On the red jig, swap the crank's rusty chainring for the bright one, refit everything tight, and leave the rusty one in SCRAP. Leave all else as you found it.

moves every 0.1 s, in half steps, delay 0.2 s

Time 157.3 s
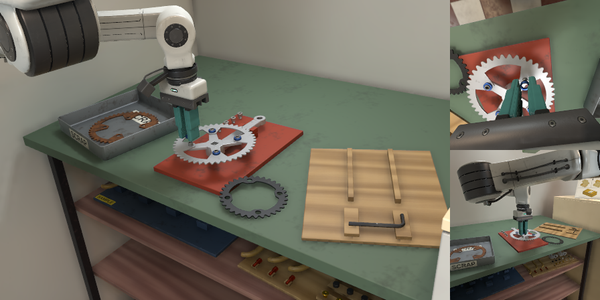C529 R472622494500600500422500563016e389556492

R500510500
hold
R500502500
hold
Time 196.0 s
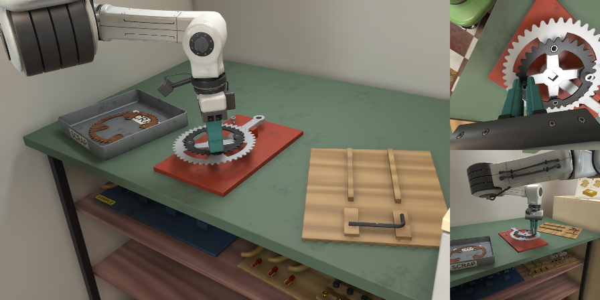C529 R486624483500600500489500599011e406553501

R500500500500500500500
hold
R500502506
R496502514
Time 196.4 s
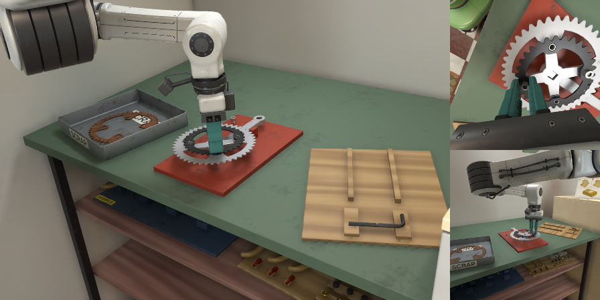C529 R486624483500600500491500600017e407553501

R484502509
R472502504
R476502490
R496500478
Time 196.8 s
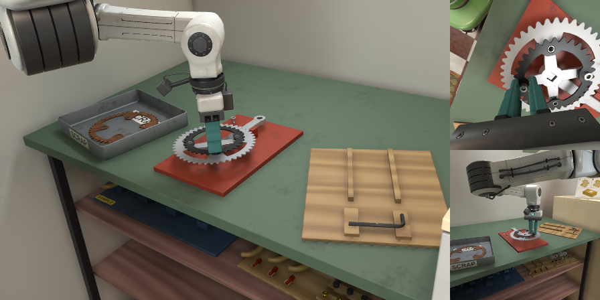C529 R485624484500600499491501600018e405553501

R528500483
R551500497
R543498512
R513498523
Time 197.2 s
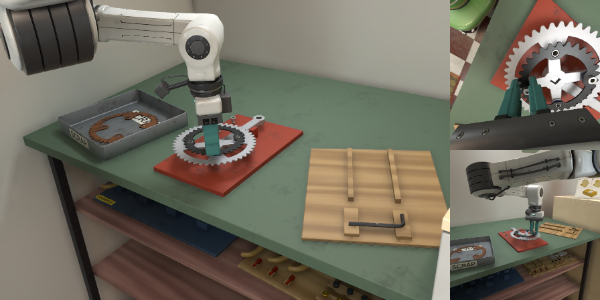C529 R486624482500600501490499600018e405553501

R472498519
R449500503e445484483
R457500488e461488487
R485500477
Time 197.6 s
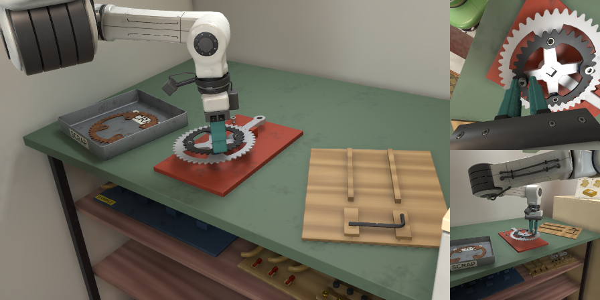C529 R487624484500600499491501600018e408554501

R526500482
R551500497
R543498512
R513498523
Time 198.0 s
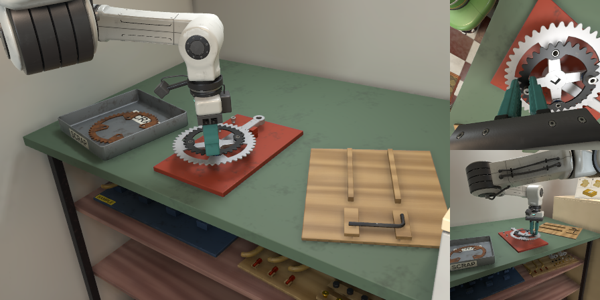C529 R486624482500600501490499600018e405553501

R472498519
R449500503
R457500488
R487500477
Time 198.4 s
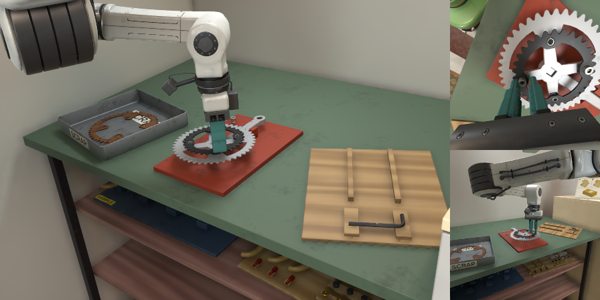C529 R486624484500600499491501600018e408554502

R528500481
R551500497
R543498512e542498517
R513498523
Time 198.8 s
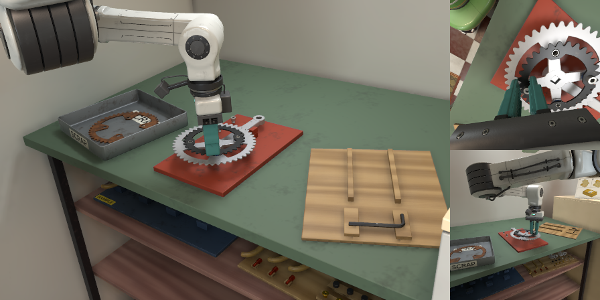C529 R484624482500600501490499600018e405554501

R472498519
R449500503
R457502488
R487500477
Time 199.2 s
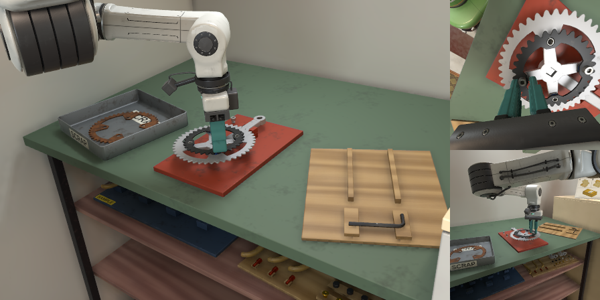C529 R488624484500600499491501600018e408553502

R528500481
R551500497
R543498512
R513498523
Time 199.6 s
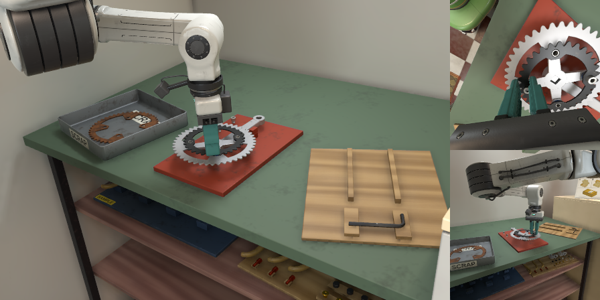C529 R486624482500600501490499600018e405554501

R472500519
R449500503e444488481
R457500488e461488487
R486500475
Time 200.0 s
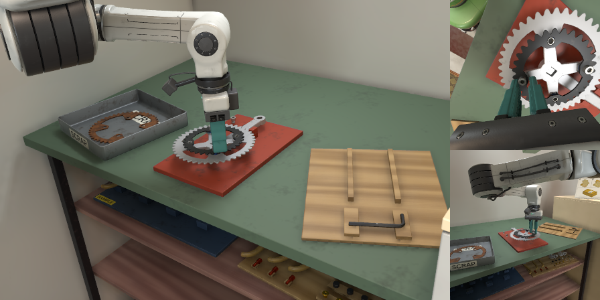C529 R486624484500600500491500600018e408554501

R527500479
R550500494
R543500510
R512500526
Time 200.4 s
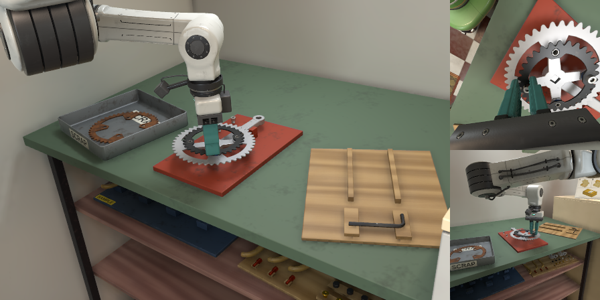C529 R486624482500600501490499600018e405553501

R472498519
R448498507
R457500490
R488500474
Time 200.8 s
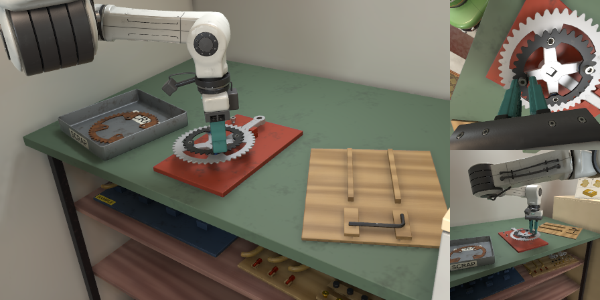C529 R486624484500600500491500600018e408554501

R529500479
R552500491
R543500510
R514500527e507492504
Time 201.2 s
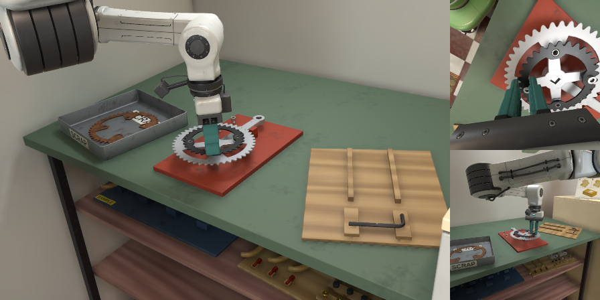C529 R486624482500600501490499600018e405554501

R487498520
R476498511
R479500500
R490500488
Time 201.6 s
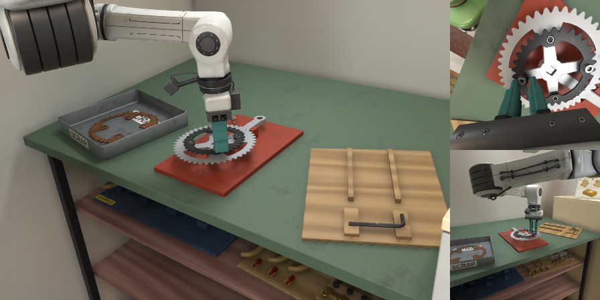C529 R488624484500600499491501600018e409554502

R499500488
hold
hold
R501480504500494500503
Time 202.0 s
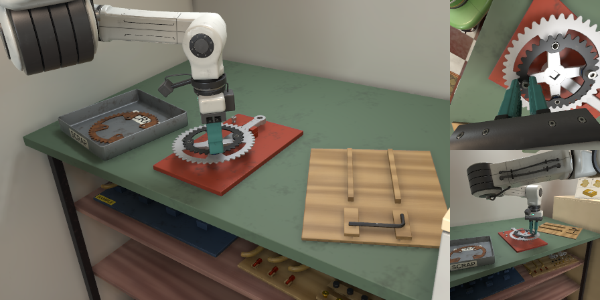C529 R486624483500600500491500600018e406554501

R503464516500488500500
R509470552500478500500
R516490589500468500500
R518500609500462500500
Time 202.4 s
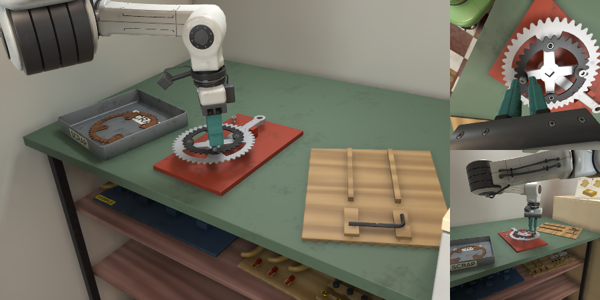C529 R487620486500600500485500599018e406552501

R519500613500462500500e517496508
R519500613500462500500e528496511
R519498615502462499500e533496511
R519500613502462499500e537498512
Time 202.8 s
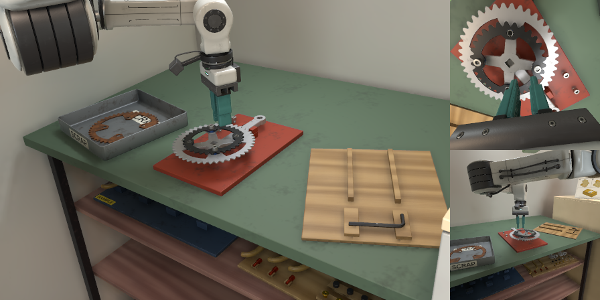C529 R490619508500600500459500591021e408552502

R518504609502462499500
R514518592500464500500
R512534569500466500500
R507546538502472499500
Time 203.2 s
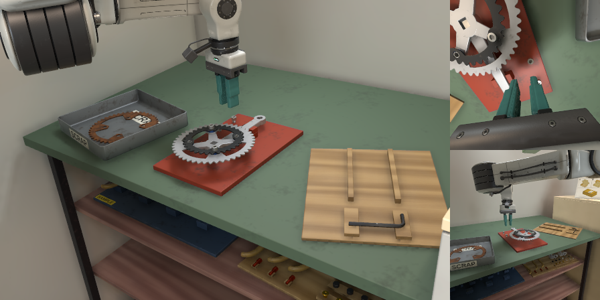C529 R494620532500600500435500576021e416551505

R501548512502480499500
R500532500502490499500
hold
hold
